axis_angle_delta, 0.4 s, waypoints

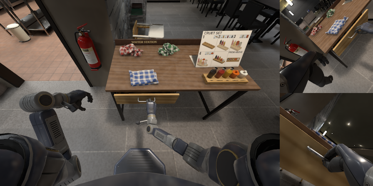R 540 -70 721, 84 0 -55, 55 0 84, 0, tips 16 46 123, 23 53 125, 6 48 124, -10 42 56, -22 42 51. L 389 306 941, -1 0 -100, -95 30 0, 41, tips 15 -19 124, 23 -74 125, 6 -75 125, -10 -40 66, -21 -39 59. Base. Head 0 54. Camera 110 1 1452, 58 0 -82, 0 -100 0

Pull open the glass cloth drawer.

right position: -1.4 0.2 0.4; rotation: 0.73 -0.21 0.65 0.3; thumb: 0.5 3.7 -2.3; index: -0.4 -1.9 -1.0; middle: -0.1 -1.7 -1.2; ring: 0.0 0.0 0.0; little: 0.0 0.0 0.0
left position: -0.2 0.0 0.1; rotation: 0.13 0.02 -0.99 0.4; gripper: 4.1; thumb: 0.0 0.0 0.0; index: 0.0 -0.1 0.0; middle: 0.0 0.0 0.0; ring: 0.0 0.0 0.0; little: 0.0 0.0 0.0
base: 0.0 0.0 0.0
